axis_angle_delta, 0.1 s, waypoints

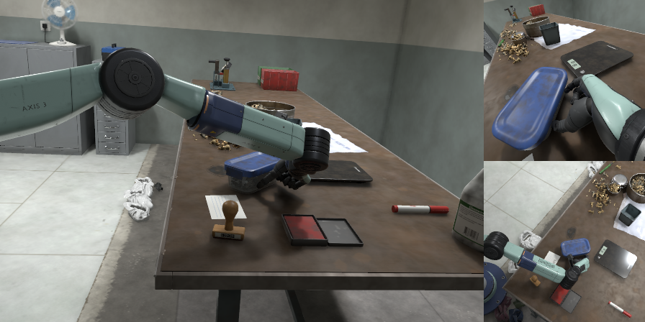R 155 769 24, -70 -5 -71, -4 100 -3, 47, tips 15 4 124, 15 89 125, 6 44 74, -10 40 66, -22 39 60. Camera 707 -51 393, -59 74 -31, 77 64 7

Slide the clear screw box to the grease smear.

position: -4.0 -0.8 0.0; rotation: 0.01 0.34 0.94 2.8; gripper: 4.8; thumb: 0.0 0.0 0.0; index: 0.1 -0.1 0.0; middle: 0.0 0.0 0.0; ring: 0.0 0.0 0.0; little: 0.0 0.0 0.0
